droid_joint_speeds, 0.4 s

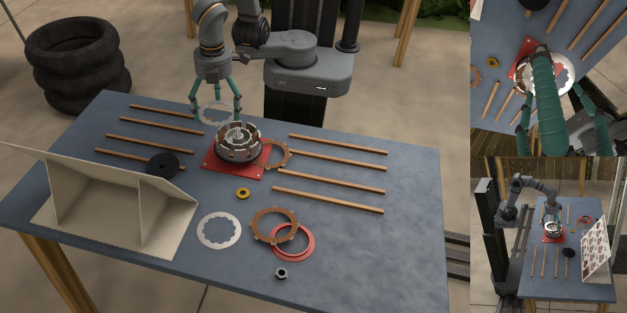R joints 71 -67 11 104 -20 75 -11, 429 -169 152, 1 2 -100, -25 -97 -2, 116. Torso joints 725. Base. Camera 1309 147 893, -68 -21 -70, -27 96 -2

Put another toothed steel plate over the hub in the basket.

[0.03, -0.51, 0.18, 0.15, 0.10, -0.44, 0.73, 0.18, -0.002, 0.000, 0.000, 0.000]
